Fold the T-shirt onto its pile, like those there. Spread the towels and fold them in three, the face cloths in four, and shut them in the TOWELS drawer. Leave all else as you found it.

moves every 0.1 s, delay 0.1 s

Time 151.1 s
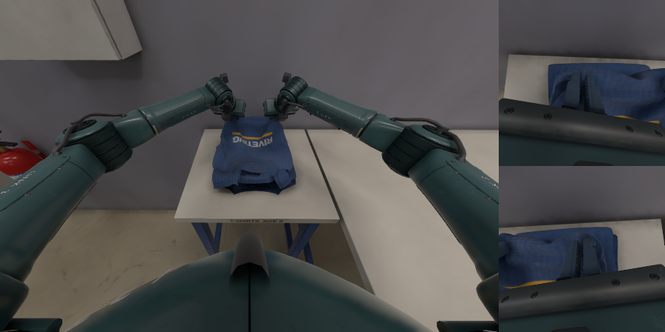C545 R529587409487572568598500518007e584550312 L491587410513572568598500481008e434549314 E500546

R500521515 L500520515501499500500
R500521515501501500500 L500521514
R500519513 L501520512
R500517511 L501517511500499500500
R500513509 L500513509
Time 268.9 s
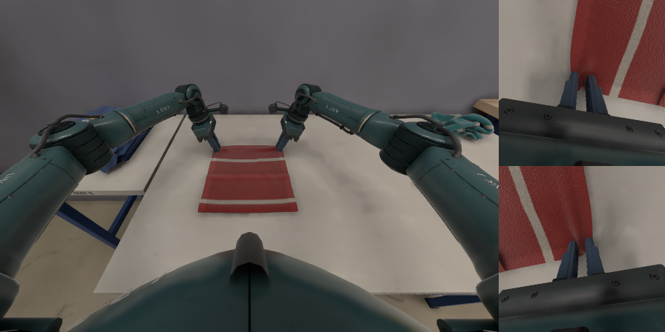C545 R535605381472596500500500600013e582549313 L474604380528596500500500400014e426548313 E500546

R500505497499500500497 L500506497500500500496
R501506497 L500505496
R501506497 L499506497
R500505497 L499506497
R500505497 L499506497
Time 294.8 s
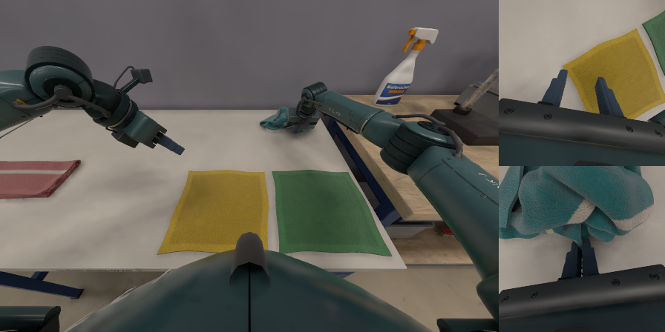C545 R555602407500590544600500500004e582549313 L457567337532587538577500436044e379536275 E500546

R496471493501496499500
R494464492502494500500
R493462490503493500500
R492460490504491500500
R491461490504489501500
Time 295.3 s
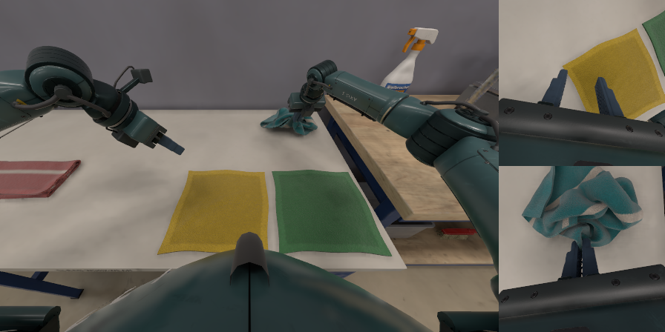C545 R552584403496588547600500510004e590542311 L457567337532587538577500436044e379536275 E500546

R490460490505487501500
R489460490506485501500
R488461491506485502500
R488460491506485503500
R488461490505485502500
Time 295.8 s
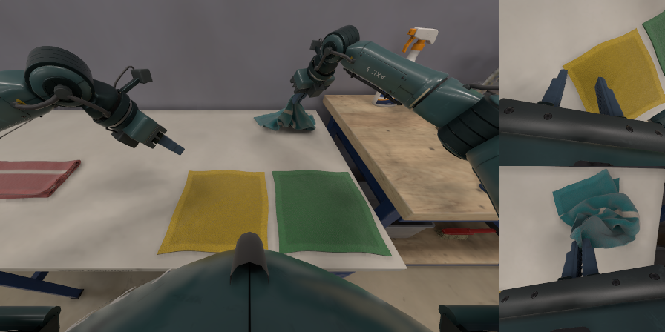C545 R547563398481583553594500534004e597535308 L457567337532587538577500436044e379536275 E500546

R487461489505485502500
R486461488505485503500
R486461488505486503500
R485462488504486503500
R484462488504486503500
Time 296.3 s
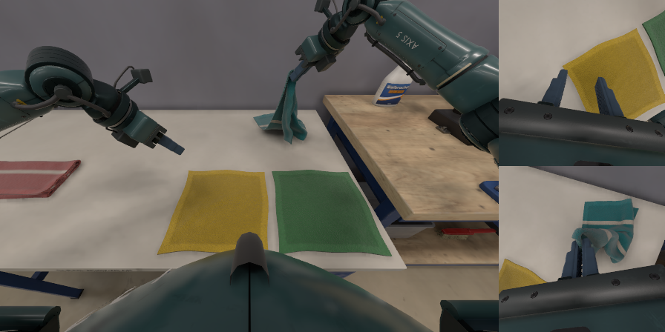C545 R539542392463576553581499558004e600530306 L457567337532587538577500436044e379536275 E500546

R483463488503486503500
R483462487503486504500
R482463487503486504500
R482463487503487504500
R481464486503487503500
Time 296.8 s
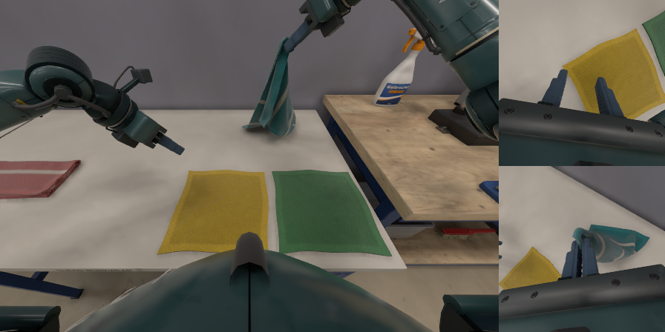C545 R530522385445571545563500577004e596524307 L457567337532587538577500436044e379536275 E500546

R481464486503486504500
R482468487502487504500
R484472489502489503500
R487478491501492502500
R490484493501494502500
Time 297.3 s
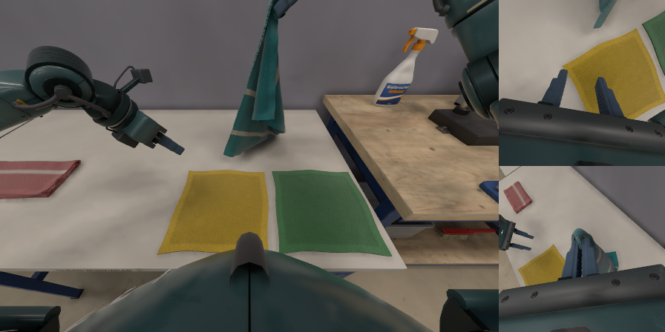C545 R520505378432565534544500590004e588516309 L457567337532587538577500436044e379536275 E500546

R495492496
hold
hold
hold
hold
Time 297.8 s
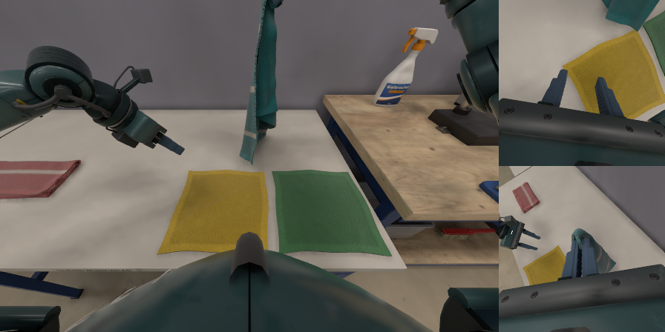C545 R518502377430564531541500591004e586514309 L457567337532587538577500436044e379536275 E500546

R500500501
hold
hold
hold
hold
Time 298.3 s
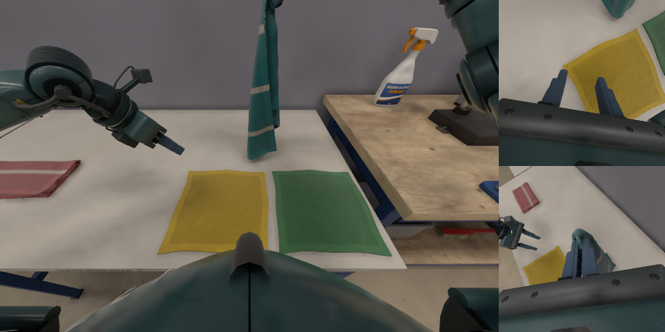C545 R518502377430564531541500591004e586514309 L457567337532587538577500436044e379536275 E500546

Re502498500 Le500497500
R500497500e502495500 L500497500e500495500
R501492500e501491500 L500492500e500491500
R501487500e500486500 L500487500e500486500
R500481500e498481500 L500481500e500482500
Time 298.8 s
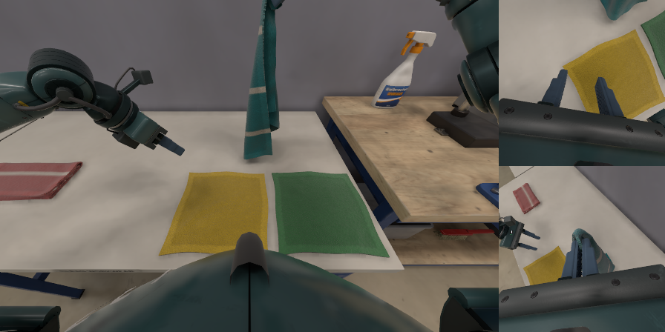C545 R519502377430564531541500591004e586515309 L457567337532587538577500436044e379537275 E500546

R500477500e496479500 L500477500e500481501
R500478500e497480500 L500479500e501483501
R500482500e500482500 L500482500e500484500
R499483500e500482500 L500483500e500483500
R500482500e500483501 L500483500e500482500
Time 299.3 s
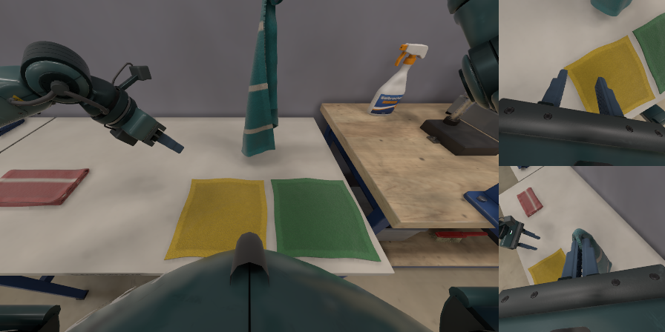C545 R519501377430564531541500591004e585513309 L457565337532587538577500436044e380537275 E500546

R500480500e500481501 L500481500e500480500
R500480499e500479500 L500479500e500479500
R500482500e500481500 L500482500e500482500
R500482500e500483500 L500483500e500483500
R500482500e500482501 L500482500e500482500
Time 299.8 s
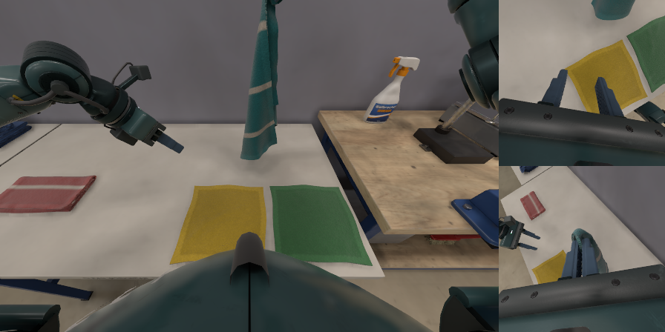C545 R519501377430564531541500591004e585513309 L457565337532587538577500436044e380537275 E500546

R500482500e501482500 L500482500e500481500
R500481500e500481500 L500481500e500481500
R500482500e500481500 L500482500e500482500
R500482500e500482500 L500483500e500483500
R500483500e500483501 L500483500e500483500
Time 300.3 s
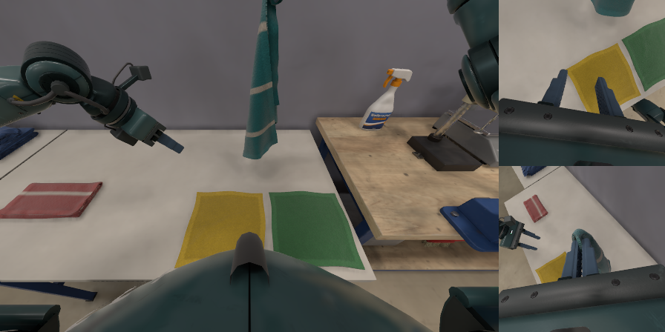C545 R519501377430564531541500591004e585513309 L457565337532587538577500436044e380537275 E500546

R500482500e500482501 L500482500e500482500
R500481499e500480500 L500481500e500480500
R500482500e500482500 L500483499e500482500
R500482500e500482501 L500482500e500483500
R500484500e502483501 L500484500e500482499
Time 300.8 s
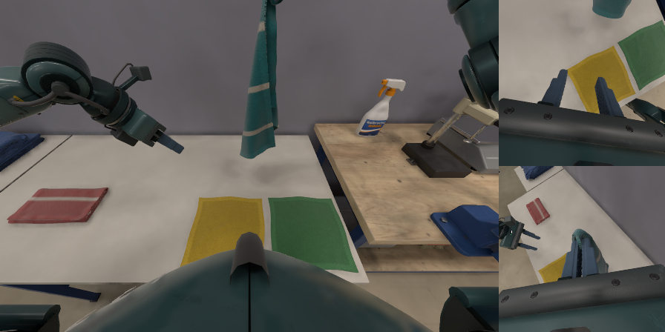C545 R519501377430564531541500591004e585514309 L457566337532587538577500436044e380537275 E500546

R500488500e504486501 L500488500e499483499
hold
R500499500 L500498500
hold
hold
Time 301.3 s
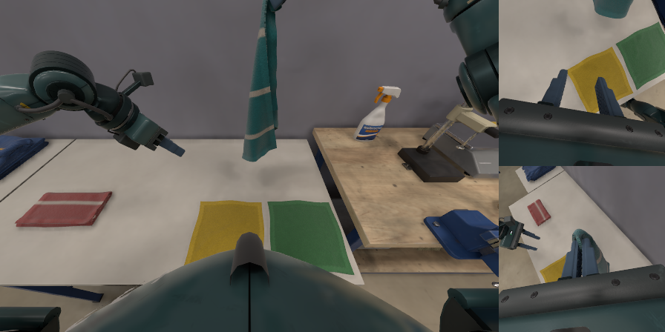C545 R519503377430564531541500591004e586515309 L457568337532587538577500436044e379537275 E500546

hold
hold
hold
hold
hold
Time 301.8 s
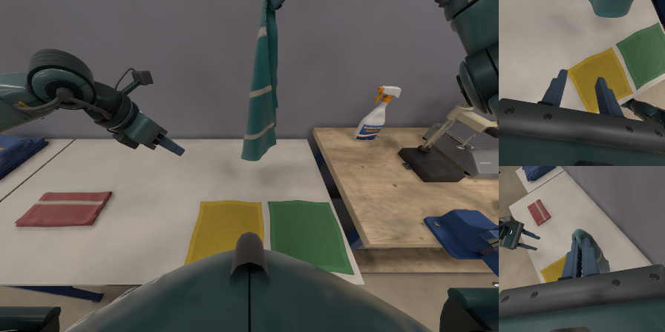C545 R518503377430564531541500591004e586514309 L457568337532587538577500436044e379537275 E500546

hold
hold
L500500500
hold
hold
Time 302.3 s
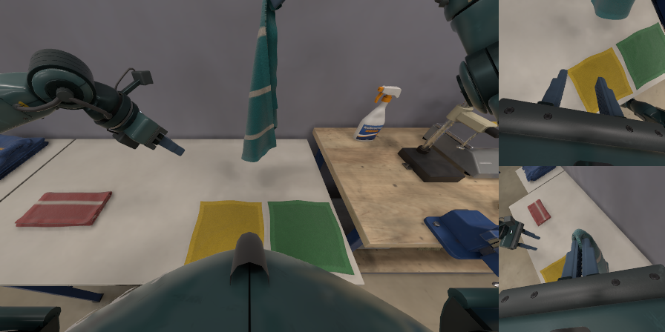C545 R518503377430564531541500591004e586514309 L457567337532587538577500436044e379537275 E500546

hold
hold
hold
hold
hold
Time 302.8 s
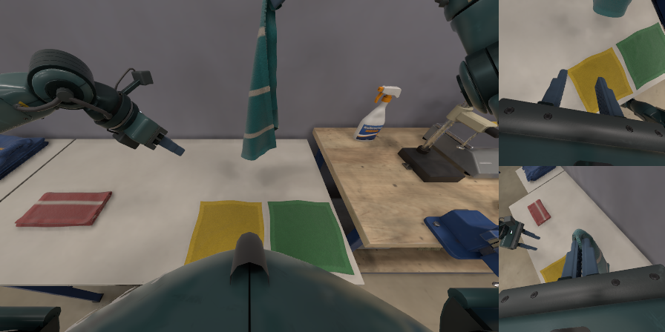C545 R518503377430564531541500591004e586514309 L457568337532587538577500436044e379537275 E500546

hold
hold
hold
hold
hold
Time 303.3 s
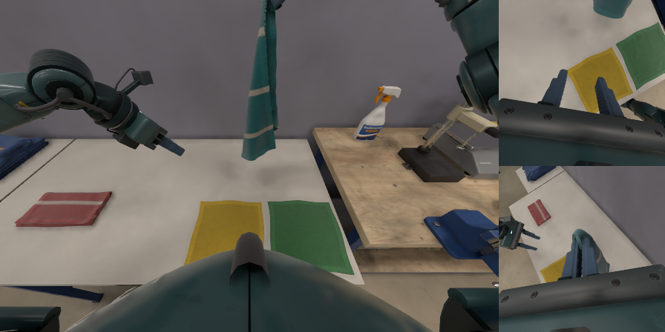C545 R518503377430564531541500591004e586514309 L457568337532587538577500436044e379537275 E500546

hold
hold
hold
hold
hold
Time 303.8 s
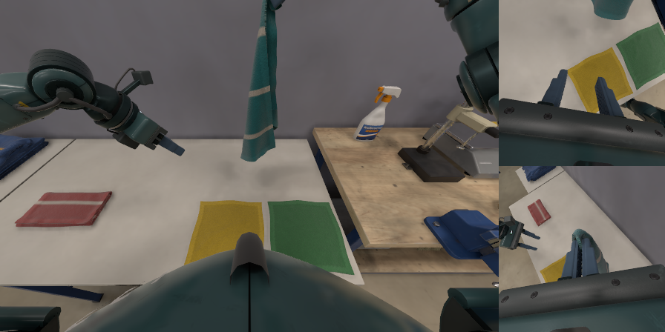C545 R518503377430564531541500591004e586514309 L457568337532587538577500436044e379537275 E500546

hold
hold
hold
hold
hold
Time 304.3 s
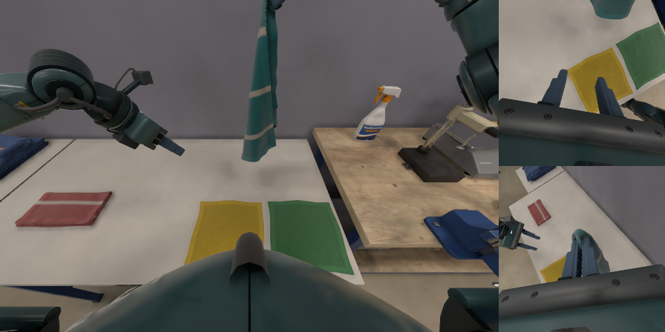C545 R518503377430564531541500591004e586514309 L457567337532587538577500436044e379537275 E500546

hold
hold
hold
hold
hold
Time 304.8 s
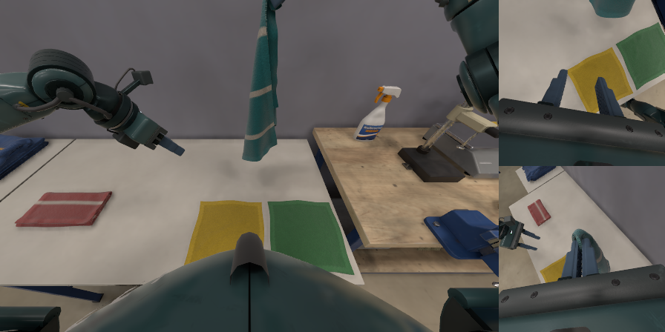C545 R518503377430564531541500591004e586514309 L457567337532587538577500436044e379537275 E500546

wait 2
B498502500
B496505500
B494509500
R499499499 B492513500
B489516500
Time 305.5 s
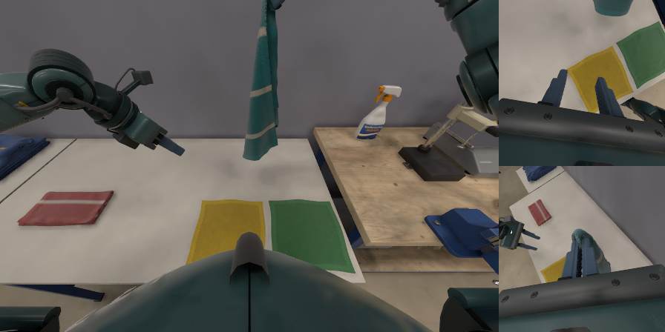C545 R518503377430564531541500591004e586514309 L457567337532587538577500436044e379537275 E500546

B487519500
B486521500
B484524500
B482527500
B480529501
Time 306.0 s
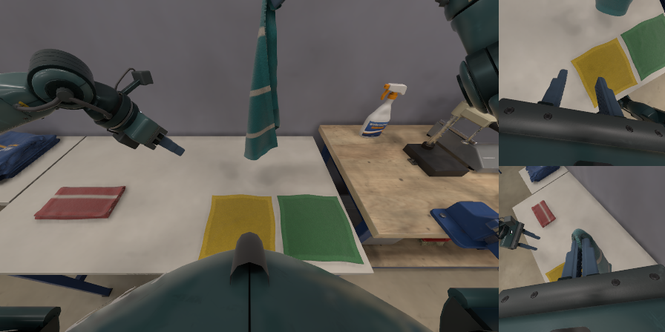C545 R519503377430564531541500591004e586514309 L457567337532587538577500436044e379537275 E500546

B478531501
B477533500
B476535500
B476537500
B475538500
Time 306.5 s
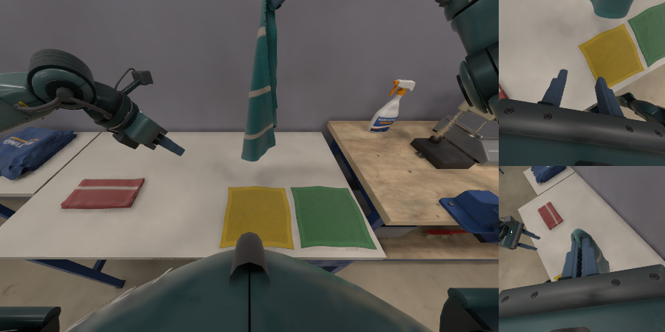C545 R519503377430564531541500591004e586514309 L457567337532587538577500436044e379537275 E500546

B474538500
B473539500
B473540501
B473540501
B473540500
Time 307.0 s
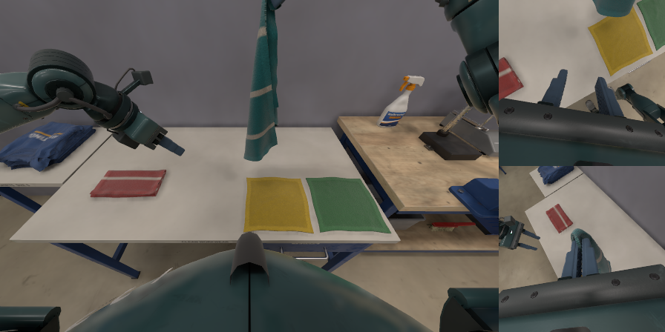C545 R519503377430564531541500591004e586514309 L457567337532587538577500436044e379537275 E500546

B473539500
B474538500
B474538500
B476536500
B477534501
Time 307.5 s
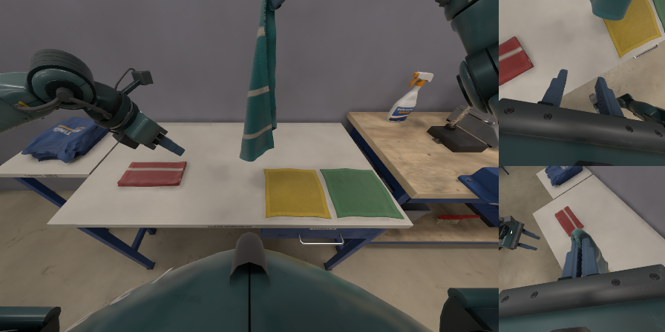C545 R519503377430564531541500591004e586514309 L457567337532587538577500436044e379537275 E500546

B478533501
B479530500
B481528500
B482526500
B484524500
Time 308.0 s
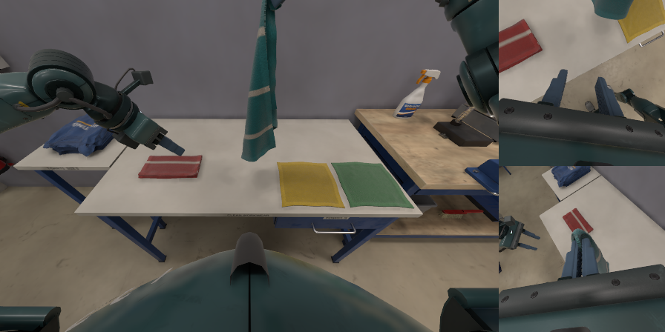C545 R519503377430564531541500591004e586514309 L457567337532587538577500436044e380537275 E500546

B486521500
B488518500
B490514500
B492511500
B495508500
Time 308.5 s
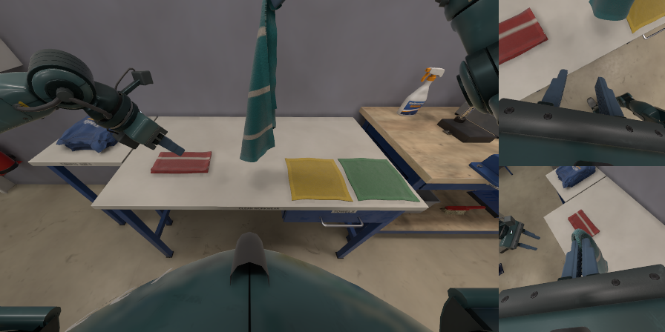C545 R519503377430564531541500591004e586514309 L457567337532587538577500436044e380537275 E500546

B497505500
hold
hold
hold
hold
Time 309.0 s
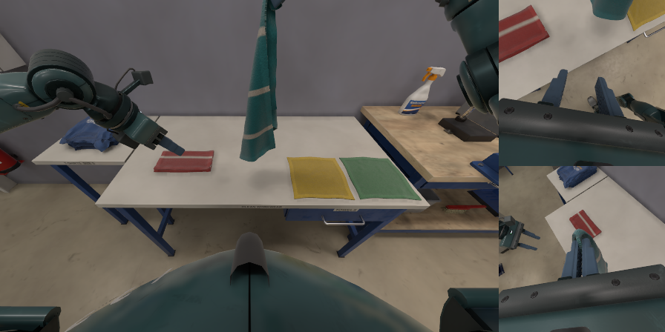C545 R519503377430564531541500591004e586514309 L457567337532587538577500436044e379537275 E500546

hold
hold
hold
R500500499502498499500
R500500498505496498500
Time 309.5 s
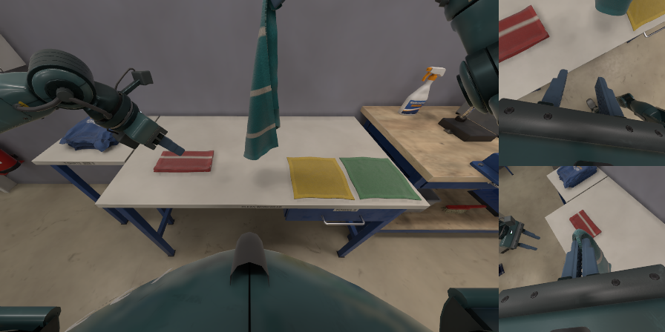C545 R519503377430564531541500591004e586514309 L457567337532587538577500436044e379537275 E500546

R499500497507494497500
R499500496509493496500
R499500495511491494500
R499500495512490494500
R499499495513489494500
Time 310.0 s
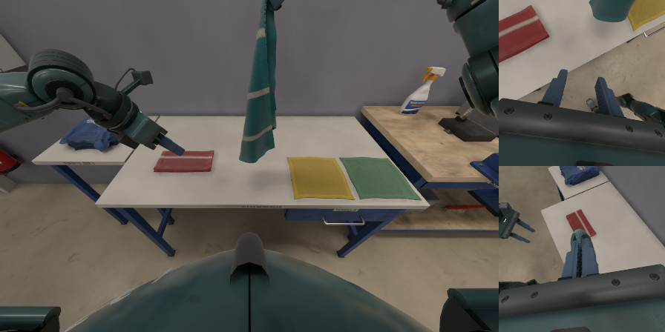C545 R518503375431565532530485594004e587515309 L457567337532587538577500436044e379537275 E500546

R499500495513489494500
R499500494512489493500
R499500495512490493500
R499499495512490494500
R499500495512489494500
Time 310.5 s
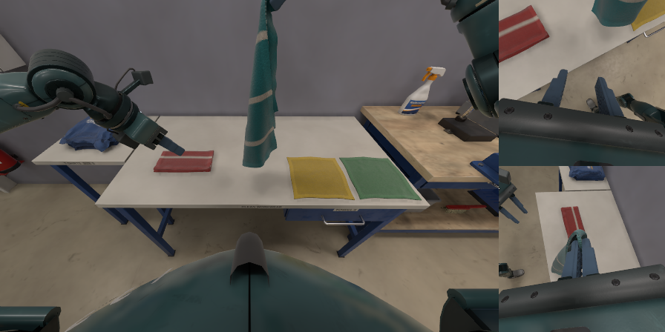C545 R518503373433566534507460592004e589515308 L457567337532587538577500436044e379537275 E500546

R499500494512489494500
R499500495512490493500
R499500495512489493500
R499500495512489493500
R499500495512489494500
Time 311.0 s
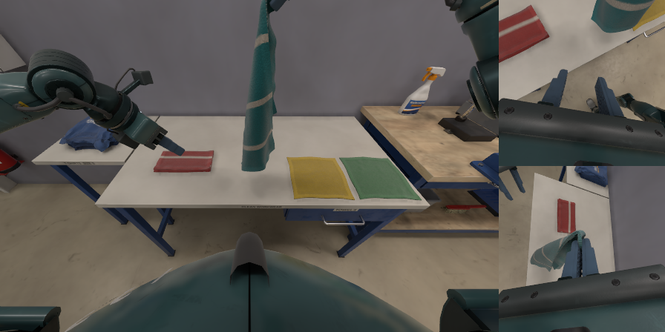C545 R517503370434566535484442580004e590516308 L457567337532587538577500436044e379537275 E500546

R499500495512489494500
R500500494511489493500
R499500494511489493500
R499500495512489493500
R499500495512489493500
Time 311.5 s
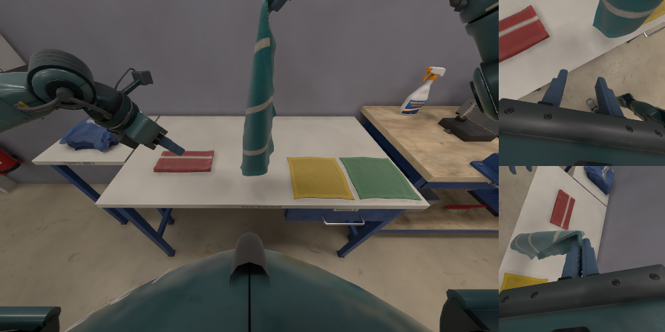C545 R517503367435567536461430560004e591516307 L457567337532587538577500436044e379537275 E500546

R499500495511489493500
R499500495511489493500
R498500495512489493500
R499500494512489493500
R499500494511489493500
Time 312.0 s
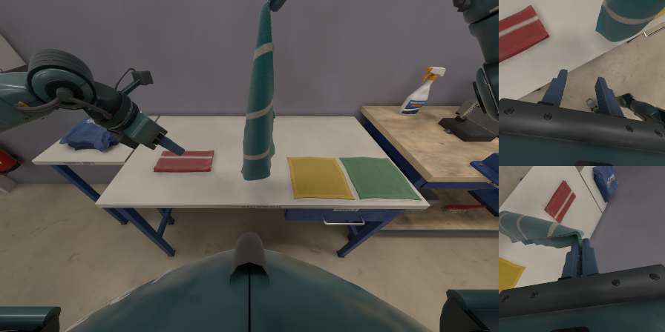C545 R516503364436568537441426534004e592517307 L457567337532587538577500436044e379537275 E500546

R499500495511490493500
R499500495511489493500
R499500495511489493500
R499500495511489493500
R499500495511489493500
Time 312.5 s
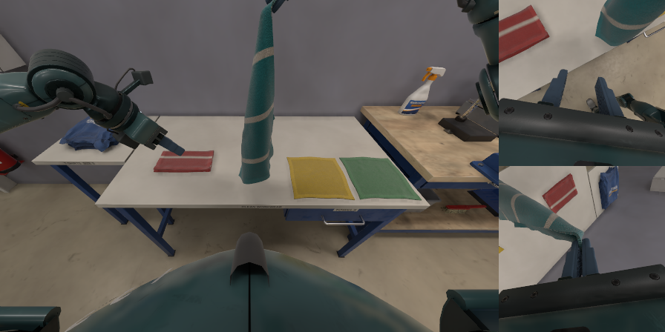C545 R515503362438568538428431505004e593517307 L457567337532587538577500436044e379537275 E500546

R499500495511489492500
R499500495511489492500
R499500494511488492500
R500500495511488493500
R499500495511489493500
